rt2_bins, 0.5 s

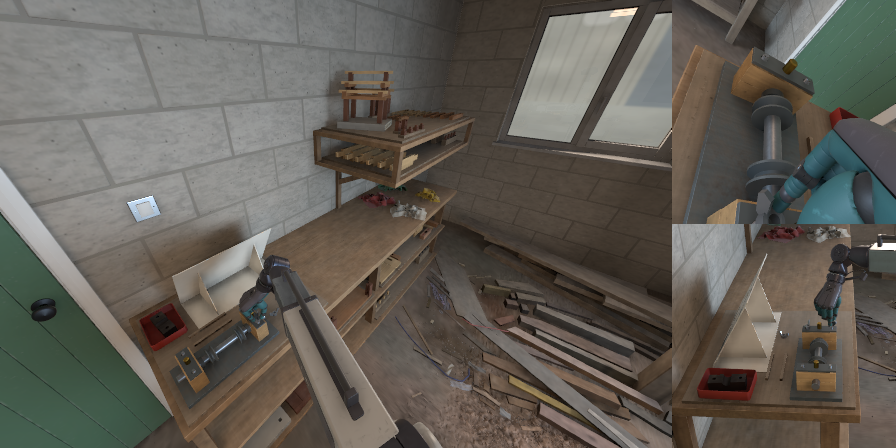R 647 -7 930, 1 -3 -100, 27 96 -3, 2, tips 15 28 122, 17 56 121, 7 33 70, -8 28 64, -17 31 56. Base. Camera 24 115 1685, 66 -53 -53, -62 -78 0

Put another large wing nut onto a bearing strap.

0 128 129 123 128 128 128 253 128 128 128 128 128 128 128 128 128 128 128 128 128 128 128 128 128 128
